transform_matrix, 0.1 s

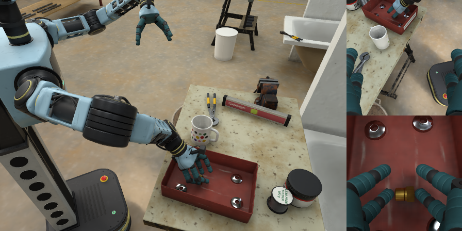R 482 -444 826, 46 -47 -75, -72 -70 0, 31, tips 19 -24 131, 19 23 130, -19 23 131, -19 -23 130. L 504 36 1139, -14 -76 -63, -98 21 -4, 112, tips 19 66 131, 19 -66 131, -19 -66 131, -19 66 131. Camera 186 -835 1546, 31 67 -67, 91 -42 -1
right matrix: 0.529 -0.716 0.456 0.482 -0.538 -0.698 -0.472 -0.444 0.656 0.005 -0.755 0.826; gripper: 0.031; thumb: 0.019 -0.024 0.131; index: 0.019 0.023 0.130; middle: -0.019 0.023 0.131; ring: -0.019 -0.023 0.130
left matrix: -0.162 -0.976 -0.144 0.504 -0.608 0.214 -0.764 0.036 0.777 -0.036 -0.629 1.139; gripper: 0.112; thumb: 0.019 0.066 0.131; index: 0.019 -0.066 0.131; middle: -0.019 -0.066 0.131; ring: -0.019 0.066 0.131

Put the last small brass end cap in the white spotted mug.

right matrix: 0.530 -0.714 0.457 0.482 -0.539 -0.700 -0.469 -0.444 0.655 0.002 -0.756 0.814; gripper: 0.022; thumb: 0.019 -0.020 0.131; index: 0.019 0.019 0.131; middle: -0.019 0.019 0.131; ring: -0.019 -0.019 0.131
left matrix: -0.162 -0.976 -0.144 0.504 -0.607 0.214 -0.765 0.036 0.778 -0.036 -0.628 1.139
